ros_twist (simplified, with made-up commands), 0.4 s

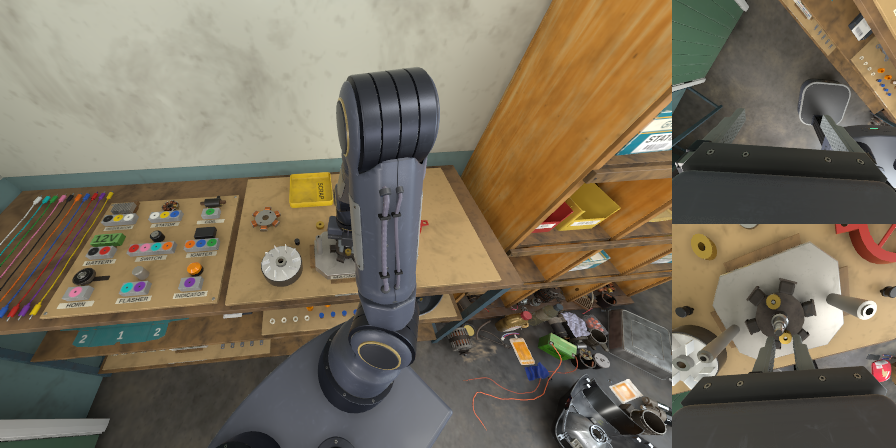R 299 -350 103, 0 0 -100, -76 -65 0, 25. L 326 441 327, 0 0 -100, 0 -100 0, 110. Base. Head -43 52. Camera 27 -50 739, 45 -42 -79, -68 -73 0

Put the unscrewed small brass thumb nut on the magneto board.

right_twist: {linear: {x: -0.002, y: 0.001, z: -0.023}, angular: {x: 0.01, y: -0.01, z: -1.04}}
right_gripper: {position: 0.025}
left_twist: {linear: {x: 0.000, y: 0.001, z: 0.000}, angular: {x: 0.00, y: 0.00, z: 0.00}}
left_gripper: {position: 0.110}
cmd_vel: {linear: {x: 0.000, y: 0.000}, angular: {z: 0.000}}
head: {pan: 0.00, tilt: 0.00}
